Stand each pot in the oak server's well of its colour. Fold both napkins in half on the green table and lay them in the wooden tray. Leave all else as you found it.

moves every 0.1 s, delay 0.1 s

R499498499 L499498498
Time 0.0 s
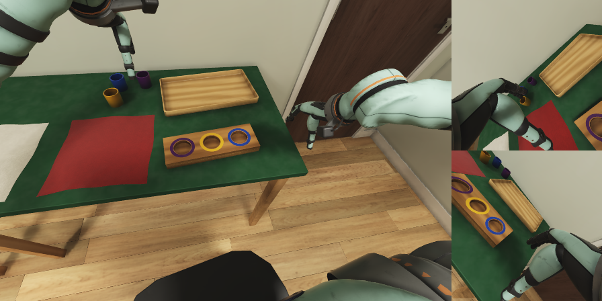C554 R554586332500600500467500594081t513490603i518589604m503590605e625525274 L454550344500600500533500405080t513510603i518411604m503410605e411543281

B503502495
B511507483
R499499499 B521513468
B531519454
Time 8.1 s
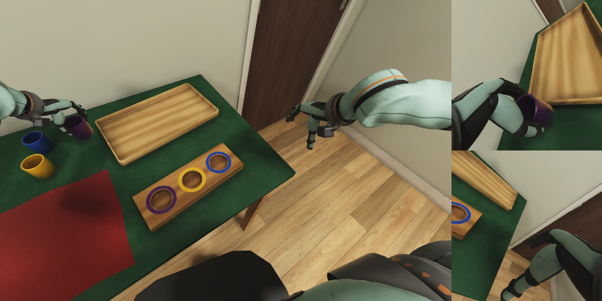C554 R554586332500600500467500594081t513490603i518589604m503590605e626525274 L398604345499600501481501402048t513490605i518430605m503429605e389577252

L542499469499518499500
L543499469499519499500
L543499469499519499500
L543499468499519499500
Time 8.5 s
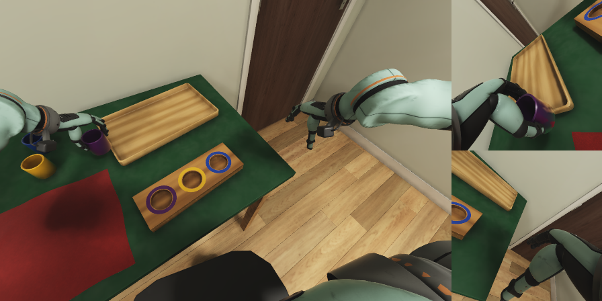C554 R554586332500600500467500594081t513490603i518589604m503590605e626525274 L416603331499600501455500411048t513490605i518430605m503429605e386581245

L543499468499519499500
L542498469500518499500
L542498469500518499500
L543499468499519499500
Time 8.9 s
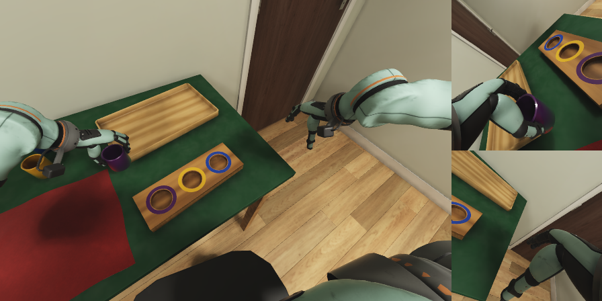C554 R554586332500600500467500594081t513490603i518589604m503590605e626525274 L435603318499600501432500427048t513490605i518430605m503429605e386583241

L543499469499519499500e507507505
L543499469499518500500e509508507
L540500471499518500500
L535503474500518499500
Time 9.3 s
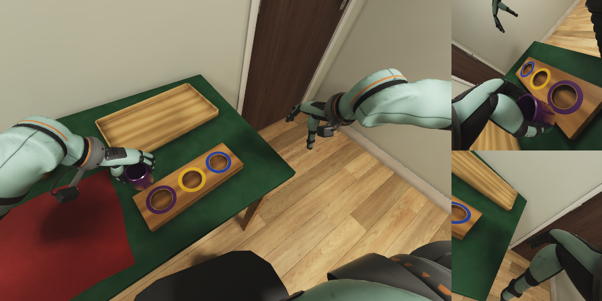C554 R554586332500600500467500594081t513490603i518589604m503590605e626525274 L453604305499600501415499448048t513490605i518430605m503429605e388585243

L526510481500516499500
L515514488499512499500
L506510494499506499500
hold
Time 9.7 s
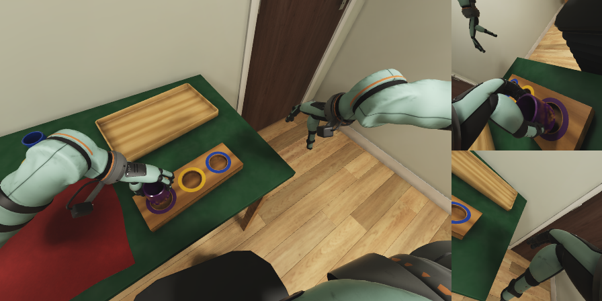C554 R554586332500600500467500594081t513490603i518589604m503590605e625525275 L463609298500600500406500467048t513490605i518430605m503429605e392589245

hold
L500498499
L500499499
L500503497
L499507496
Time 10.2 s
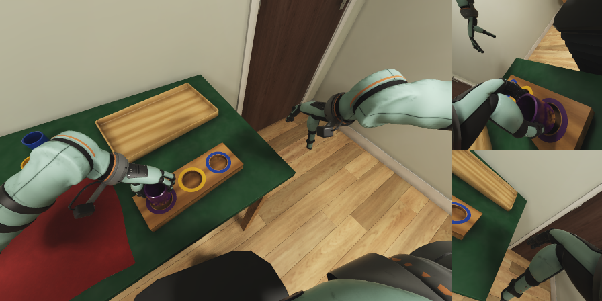C554 R554586332500600500467500594081t513490603i518589604m503590605e625525275 L463609298500600500405500467048t513490605i518430605m503429605e392590244

L499508497
L499508498
L500509498e505509496
L500508499e505509496
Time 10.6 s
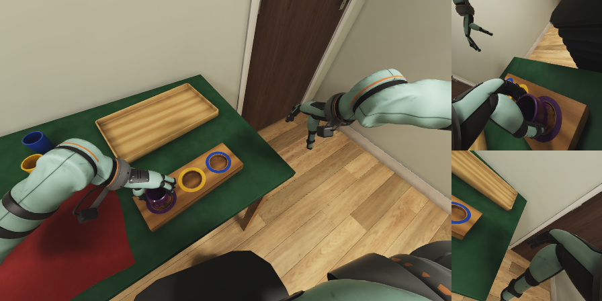C554 R554586332500600500467500594081t513490603i518589604m503590605e626525275 L463613297500600500406500467048t513490605i518430605m503429605e393592242

hold
L500500499
Lt502474495m501510499
hold
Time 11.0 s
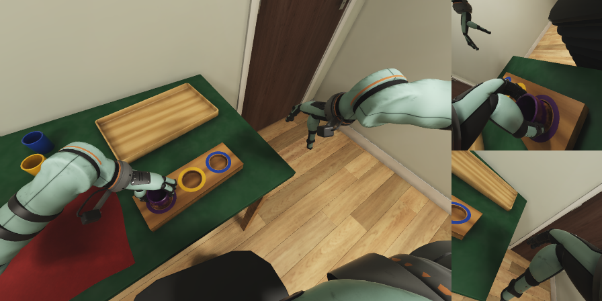C554 R554586332500600500467500594081t513490603i518589604m503590605e626525275 L463615298500600500406500467048t513491605i518430605m503429605e394594241

Lt501480497i499513498m501507499
Lt500493500i499504500m500503500
Lt500501500i500499500m500499500
Lt500501500
Lt500501500i500498500m500498500
Lt500502500i500498500m500497500
Lt500506500i500494500m500494500
Lt500508500i500492500m500492500
Lt500506500i500495500m500496500
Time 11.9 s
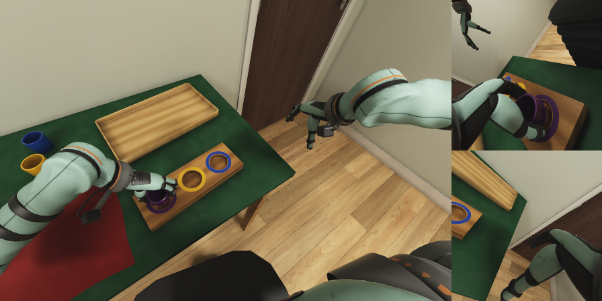C554 R554586332500600500467500594081t513490603i518589604m503590605e626525275 L463616297500600500406500467057t513495605i518426605m503425605e394594241

Lm500499500
hold
Lt500499500
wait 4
L499499499
hold
L499499499
hold
hold
L499483499
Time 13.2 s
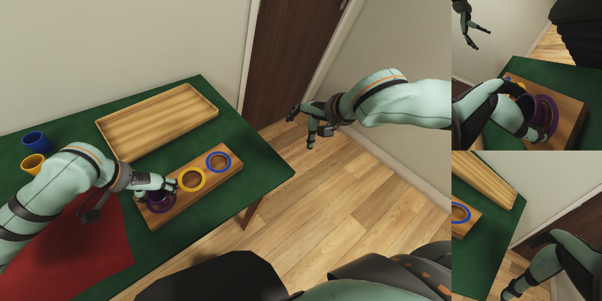C554 R554586332500600500467500594081t513490603i518589604m503590605e626525274 L463616297500600500406500467066t513500605i518421606m503421605e394594241

L498468499t500501500i500499500
L490465501500496500500
L480470504500492500500
L470482506500487500500e486488489
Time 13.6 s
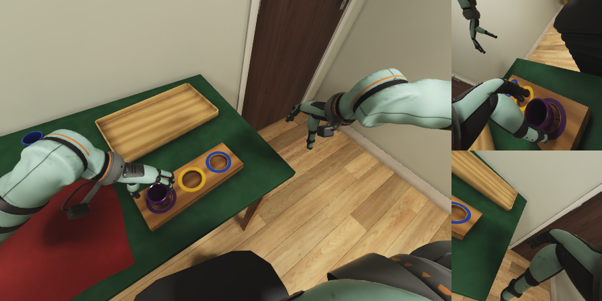C554 R554586332500600500467500594081t513490603i518589604m503590605e625525274 L461606298500600500406500465067t512501605i518421606m503421605e390587244

L463493508500483500500
L460498509500482500500
L459500509500482500500
L460500509500481500500
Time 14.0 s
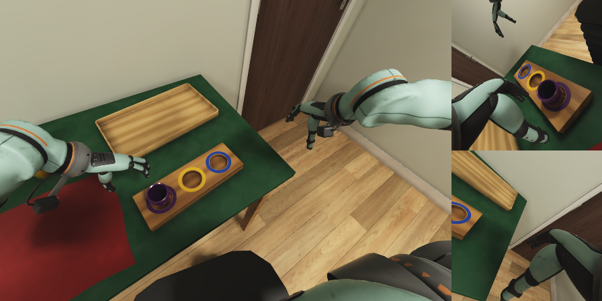C554 R554586332500600500467500594081t513490603i518589604m503590605e626525275 L446601302500600500417500444068t512501605i518420606m503421605e384583237

L460500509501481501500e493498482
L460499509501482501500e494498484
L460499509500482501500e494496487
L459500509500482501500e495496489
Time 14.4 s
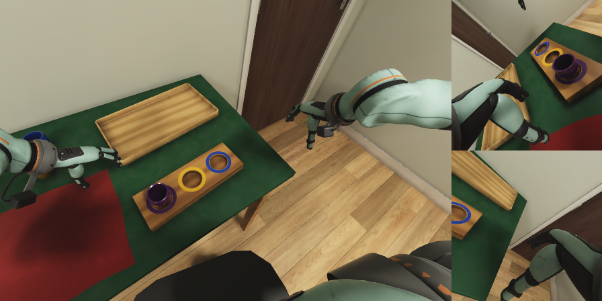C554 R554586332500600500467500594081t513490603i518589604m503590605e626525275 L428601306500600500436500423068t512501605i518420606m503421605e380581228

L460500509500482500500e496496490
L460499509500481500500e497496492
L460499509500481501500
L460499509501482501500
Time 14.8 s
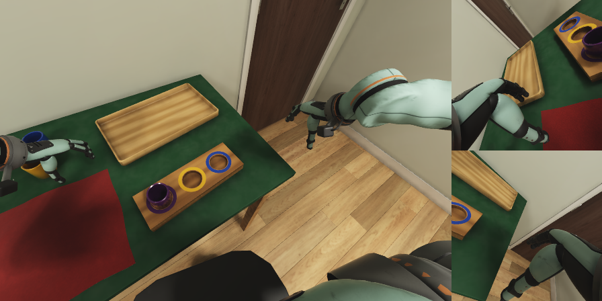C554 R554586332500600500467500594081t513490603i518589604m503590605e626525275 L410602311501600500460500408068t512501605i518420606m503421605e378579224

L461500509501482501500
L460499510500482501500
L460499510500481501500
L460499509500481501500
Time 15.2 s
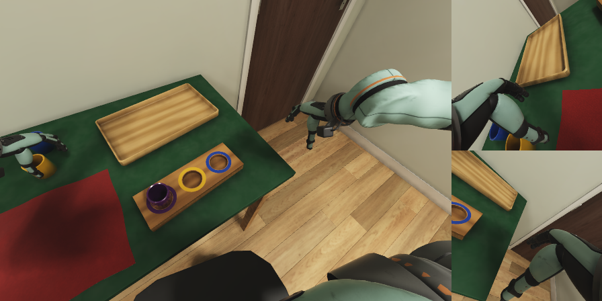C554 R554586332500600500467500594081t513490603i518589604m503590605e626525275 L394602315500600500483500401068t512501605i518420606m503421605e376577223

L462499509501482501500e501501507
L465501508501482500500
L470504507500482500500
L479509505500485501500
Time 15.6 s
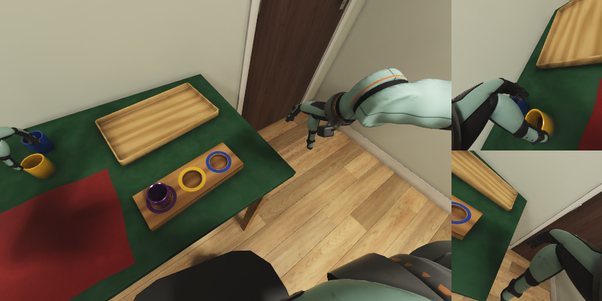C555 R554586332500600500467500594081t513490603i518589604m503590605e626525274 L375603319501600500515500401068t512501605i518420606m503421605e376576225

L488513503500488501500
L494509501
L499502500500498501500
hold
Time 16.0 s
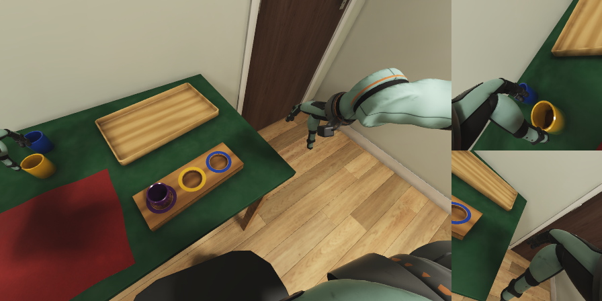C555 R554586332500600500467500594081t513490603i518589604m503590605e626525274 L368607321500600500532500405068t512501605i518420606m503421605e378577226

hold
hold
hold
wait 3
L501511499
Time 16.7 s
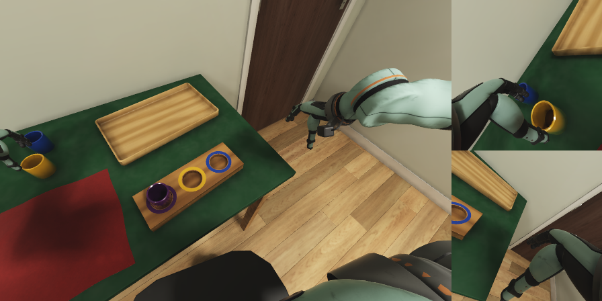C555 R554586332500600500467500594081t513490603i518589604m503590605e626525274 L368607321500600500532500405068t512501605i518420606m503421605e378578227

L501523499
L501526499
L501523499
L501514499
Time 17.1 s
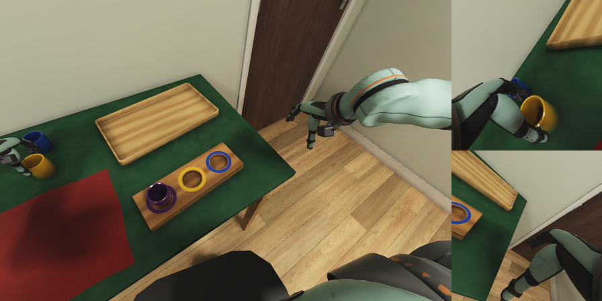C555 R554586332500600500467500594081t513490603i518589604m503590605e626525274 L369617321500600499532500405068t512501605i518420606m503421605e379581226

hold
hold
Lt500498500i500502500m500503500
Lt500492500i500508500m500508500
Lt500489500i500511500m500512500
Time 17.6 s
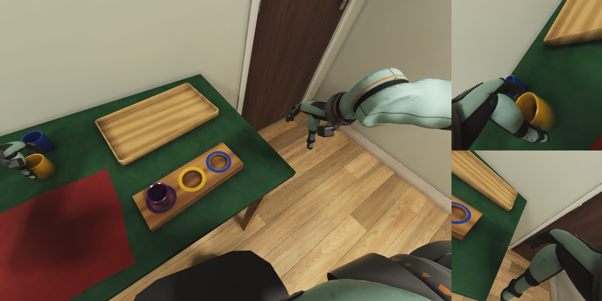C554 R554586332500600500467500594081t513490603i518589604m503590605e626525274 L369619321500600500532500405065t513500605i518422606m503422605e380583226

Lt500489500i500511500m500511500
Lt500497500i500499500m500505500
Lt500495500i499502500m500501500
Lt501481498i499511499m501505499
Lt502469494i499520497m501509497
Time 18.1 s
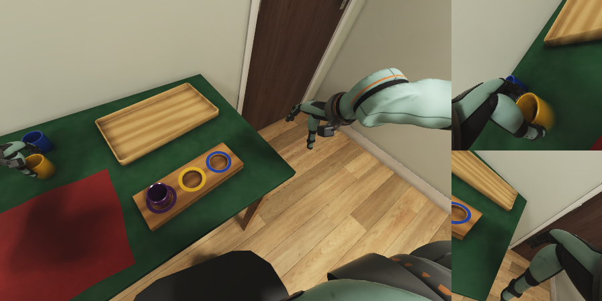C555 R554586332500600500467500594081t513490603i518589604m503590605e626525274 L369619321500600500532500405051t513494605i518428606m503431606e380583226

Lt502467493i500521497m501511497
Lt502466492i500523496m500514497
hold
Lm500513497
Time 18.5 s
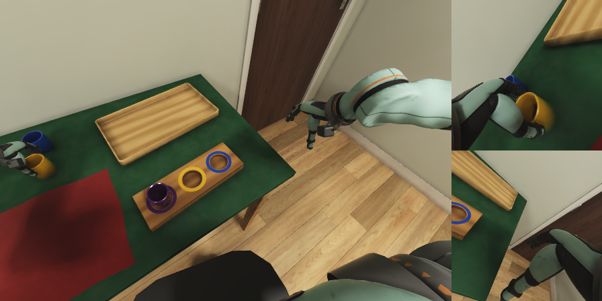C555 R554586332500600500467500594081t513490603i518589604m503590605e626525274 L369619321500600500532500405048t512491605i519430606m503431605e380583226

Lt504467491
L500496499t504469492i498520496m500512497
L500483499501501500500t503470494i498519497m500511498
L501468499501502500500t502472494i499518497
L503456499500502500500t502473495i500517497m501510498
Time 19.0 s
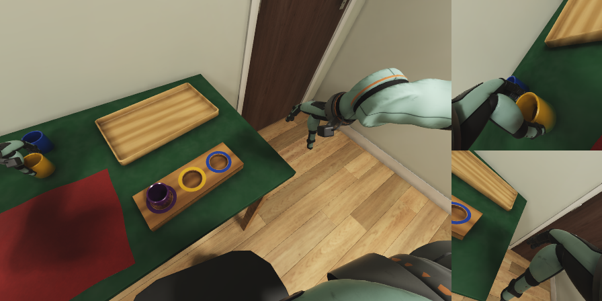C555 R554586332500600500467500594081t513490603i518589604m503590605e626525274 L369618321500600500532500405048t513492604i518430606m503431605e380582225

L508452498500502500500t502475496i500516498m501509498
L524461498500503500500t501477496i500515498
L539474497500503500500t501478496i499514498m501508498
L548487496500503500500e503501507
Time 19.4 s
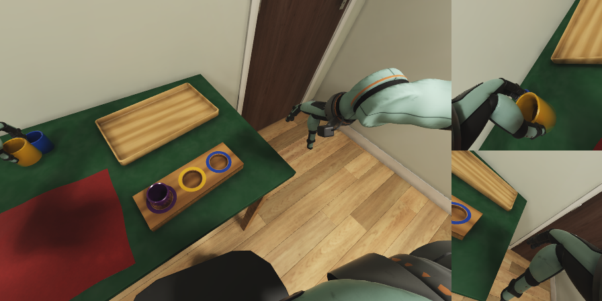C554 R554586332500600500467500594081t513490603i518589604m503590605e626525274 L374599321499600500528501404048t513492605i518430605m503431605e376574227

L552495496499503499500t501475496i499515498m500509498e505506509
L554498496500503499500t502473495i499517497m500510498
L554500496500503499500t502471494
L553499496500503499500i500518497
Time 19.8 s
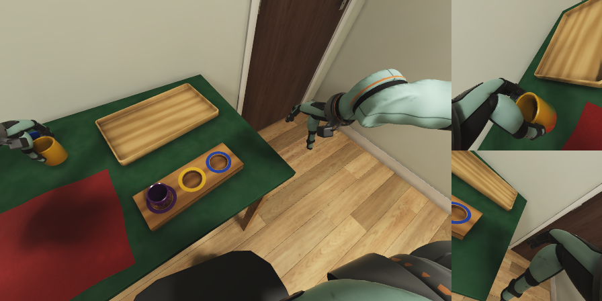C554 R554586332500600500467500595081t513490603i518589604m503590605e626525275 L393596320499600500525500403048t513492604i518431605m503432605e377575230

L553499496500503500500t502472495
L553498496500503500500
L553498495499503499500e515507527
L553498495500503499500t502473495i499516497
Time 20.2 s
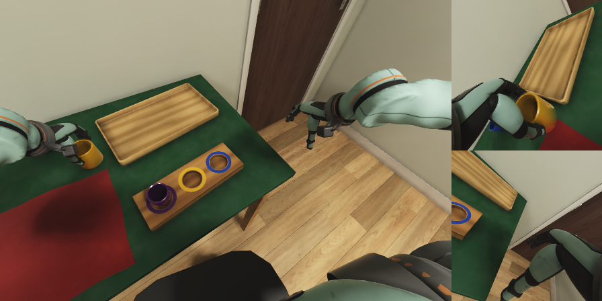C554 R554586332500600500467500594081t513490603i518589604m503590605e626525275 L416597318499600500521501402048t513492604i518431605m503432605e381577239

L552498496500503499500
L552498496500503500500t501474496i499516498m500509498
L552498496500503500500
L552498495500503499500e529502532
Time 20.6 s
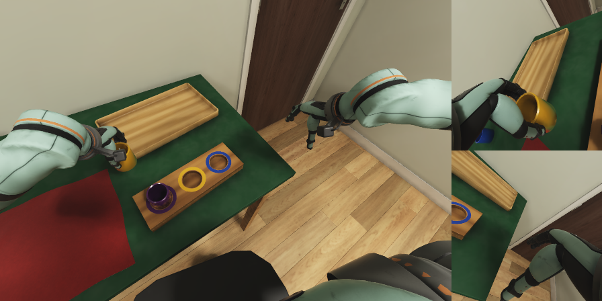C554 R554586332500600500467500594081t513490603i518589604m503590605e626525274 L442596317499600500516500401048t513492604i518431605m503432605e389578252

L553498495500502499500e532502531
L552498495500503499500e535499531
L551500495500503499500t502472495e535499527
L546510496500503500500t502471494i499518497m501510498e535506519
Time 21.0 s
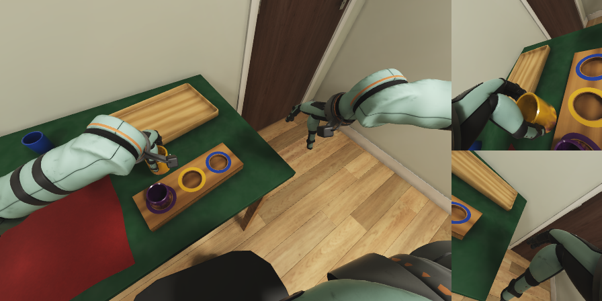C554 R554586332500600500467500595081t513490603i518589604m503590605e626525274 L466596315500600500512500401048t512492605i518431605m503432605e403578266

L539519496500503500500
L523526496500503499500
L507526498
L499516498500501499500
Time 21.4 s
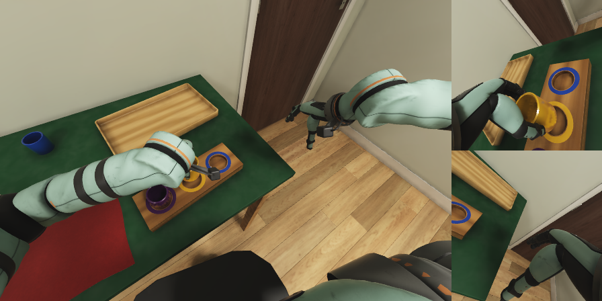C554 R554586332500600500467500595081t513490603i518589604m503590605e625525274 L482605314499600500508500400048t512492605i518431605m503431605e415583271

L498505498
Lt502473495i499517498
hold
hold
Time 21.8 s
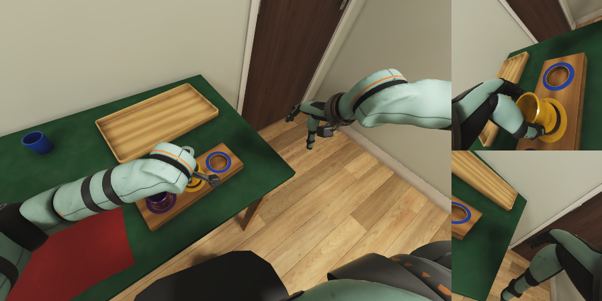C554 R554586332500600500467500594081t513490603i518589604m503590605e625525275 L482609314500600500507500400048t512492605i518431605m503431605e415586269

hold
hold
L498498499
hold
hold
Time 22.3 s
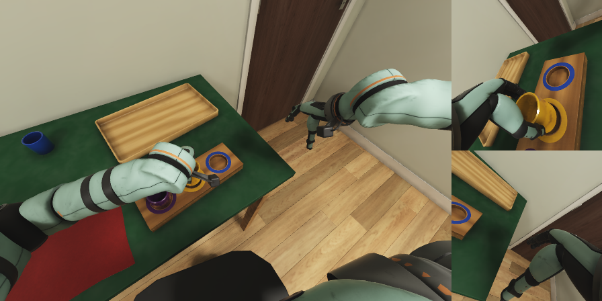C554 R554586332500600500467500594081t513490603i518589604m503590605e625525274 L482609314500600500507500400048t512492605i518431606m503431605e415586269

hold
L500502498
L501507497
L500509497
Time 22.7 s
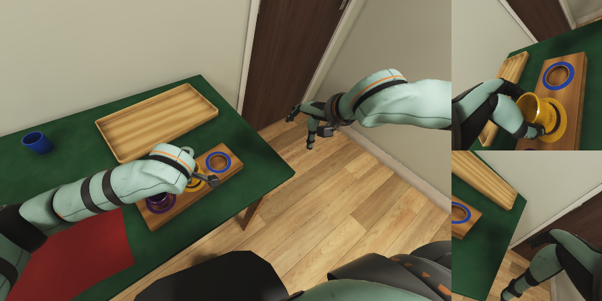C554 R554586332500600500467500594081t513490603i518589604m503590605e625525274 L482610314500600500507500400048t512492605i518431606m503431605e415586268

L499508498
L499508499
L500507499
L500504498
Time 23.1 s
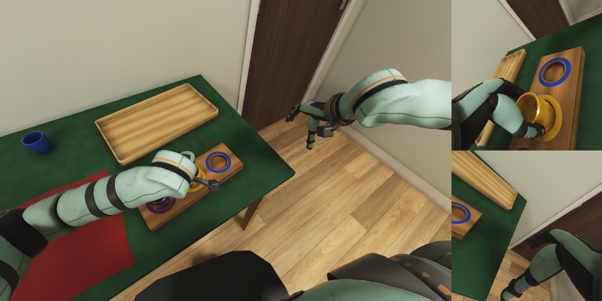C554 R554586332500600500467500594081t513490603i518589604m503590605e625525274 L482615314500600500507500400048t512492605i518430606m503431605e415588267

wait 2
Lt502479497i500513498m500508498
Lt501493500i500505500m500503500
Lt500501500i500499500m500499500
Lt500501500i500499500m500499500
Lt500502500i500498500m500498500
Lt500502500i500498500m500498500
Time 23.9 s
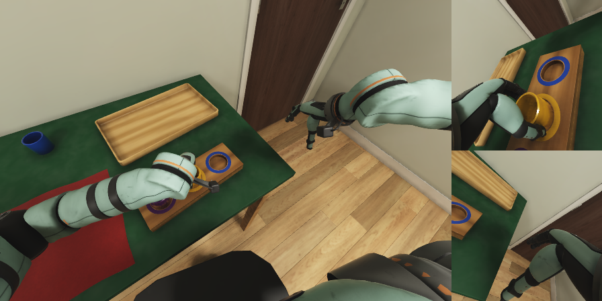C554 R554586332500600500467500594081t513490603i518589604m503590605e625525274 L482616314500600500507500400051t512493605i518429606m503430606e415589266

Lt500506500i500495500m500495500
Lt500507500i500492500m500493500
Lt500505500i500495500
Lt500502500i500499500
hold
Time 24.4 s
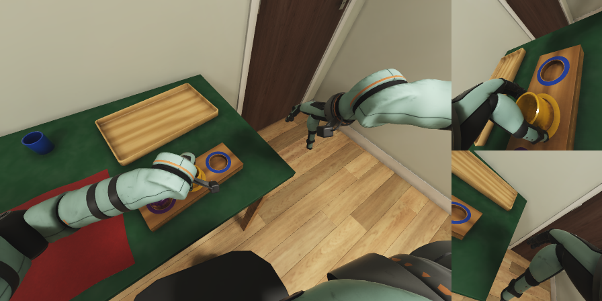C554 R554586332500600500467500594081t513490603i518589604m503590605e625525275 L482616314500600500507500400066t512500605i518421606m503422606e415589266

Lt500499500
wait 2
L499483499
L497468500t500501500i500499500m500499500
L485465503500498500500
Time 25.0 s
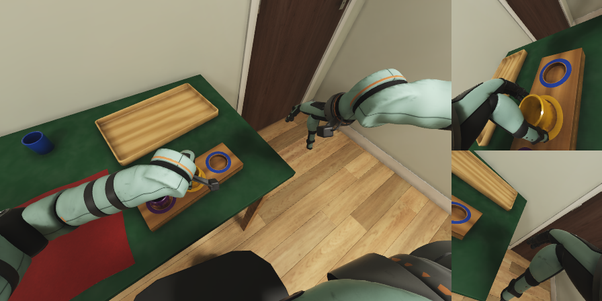C554 R554586332500600500467500594081t513490603i518589604m503590605e625525275 L482611314500600500507500400065t512500605i518422606m503422606e415588267

L470470506500497500500
L457482508500495500500
L450493510500494500500
L447499511500494500500
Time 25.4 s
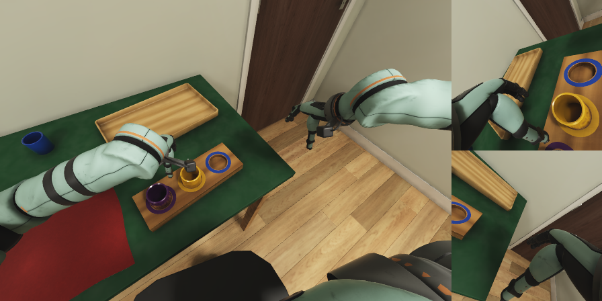C554 R554586332500600500467500594081t513490603i518589604m503590605e625525275 L470601316500600500511500401067t512501605i518421606m503421606e407582267

L448500511500494500500
L448499511501494501500
L448499511501494501500
L448499511500494500500
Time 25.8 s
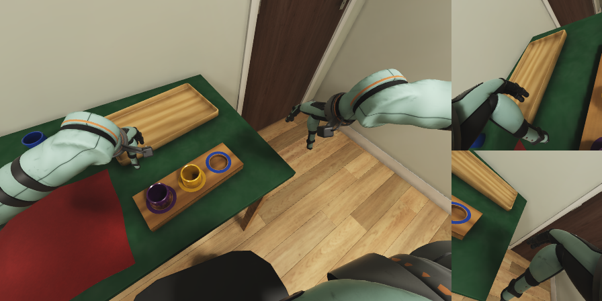C554 R554586332500600500467500594081t513490603i518589604m503590605e626525274 L445601322500600500521500402067t512501605i518421606m503421606e394580257

L448499511500494500500
L447500510500494501500
L448499510501494501500
L448499511501494500500
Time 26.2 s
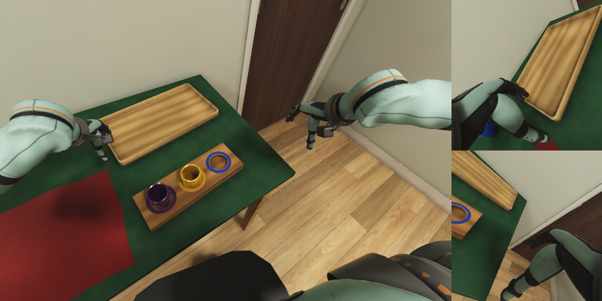C554 R554586332500600500467500594081t513490603i518589604m503590605e626525274 L422602328500600499530500405067t512501605i518421606m503421606e386577248

L448499511500494500500
L448500511500494501500
L449500511501494501500
L448499511501493501500
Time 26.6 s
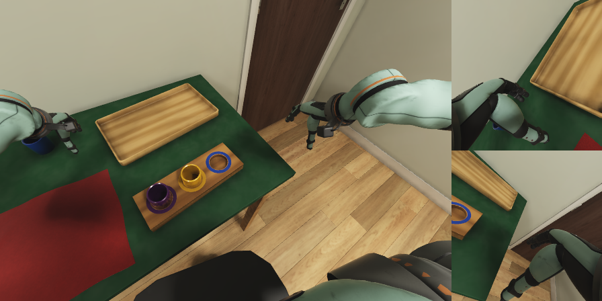C554 R554586332500600500467500594081t513490603i518589604m503590605e626525274 L399602333500600499538499408067t512501605i518421606m503421606e382574243

L448499511500493500500
L449499511500494500500
L449499511501494501500
L449501511501494501500
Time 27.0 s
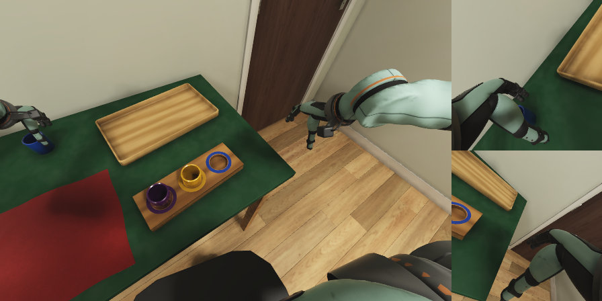C554 R554586332500600500467500594081t513490603i518589604m503590605e626525274 L378602338501600499546499411067t512501605i518421606m503421606e381571244

L452502511500494501500
L464509508500494501500
L478514505501495501500
L490510502
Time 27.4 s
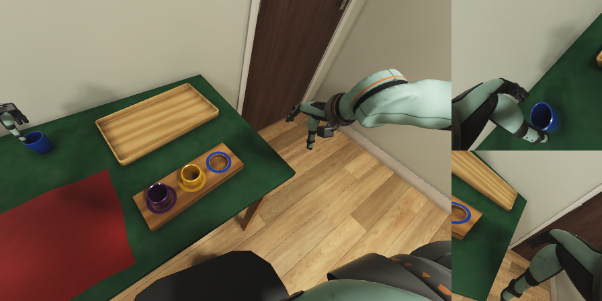C554 R554586332500600500467500594081t513490603i518589604m503590605e626525274 L357606342500600499555499416067t512501605i518421606m503421606e383568250

hold
L501499499
hold
hold
hold
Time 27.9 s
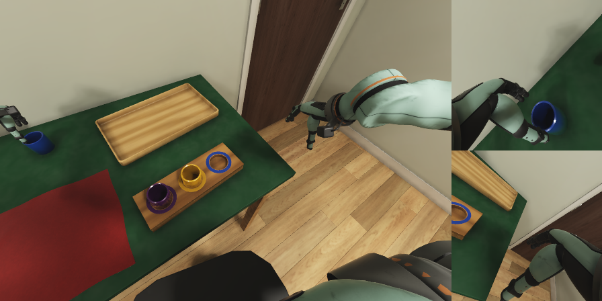C554 R554586332500600500467500594081t513490603i518589604m503590605e626525274 L355608343500600500556500417067t512501605i518421606m503421606e384569251

L502499499
hold
hold
hold
L501510499
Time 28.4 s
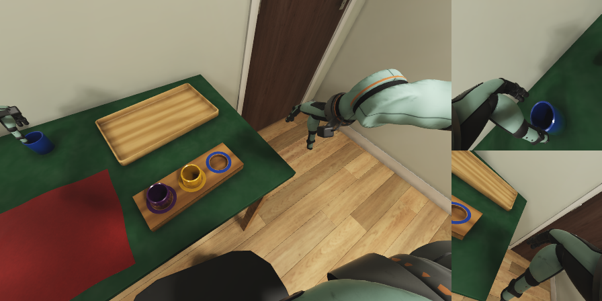C554 R554586332500600500467500594081t513490603i518589604m503590605e626525274 L356608343500600500556500417067t512501605i518421606m503421606e384569251

L501522499
L500526499
L500523499
L501513499
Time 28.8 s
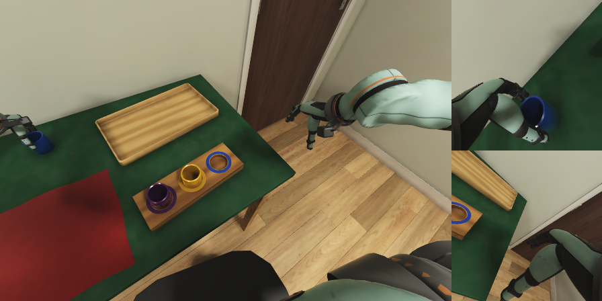C554 R554586332500600500467500594081t513490603i518589604m503590605e626525274 L356617343500600500556500417067t512501605i518421606m503421606e386572251

L500503498
hold
Lt500498500i500502500m500502500
Lt500492500i500507500m500508500
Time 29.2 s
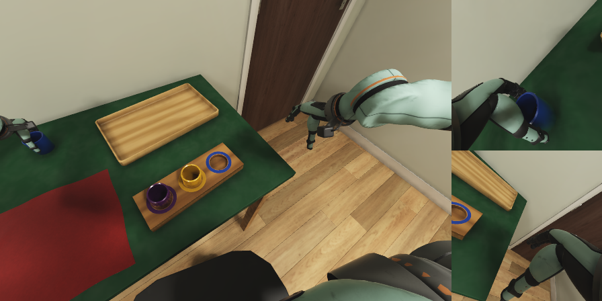C554 R554586332500600500467500594081t513490603i518589604m503590605e626525274 L356620343500600500556500417067t512501605i518421606m503421606e387574251

Lt500489500i500511500m500512500
Lt500489500i500510500m500511500
Lt500498500i500501500m500501500
Lt501486499i499507500m501502499
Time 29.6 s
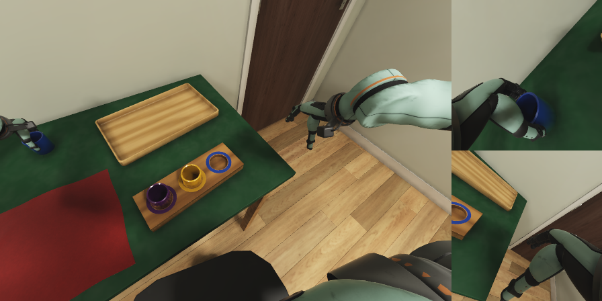C554 R554586332500600500467500594081t513490603i518589604m503590605e626525274 L356620343500600500556500417052t513494605i518429606m503429606e387574251

Lt502473496i499515498m501507498
Lt502467493i499520497m501510498
Lt502469494
Lt502467492i499523496m500514497
hold
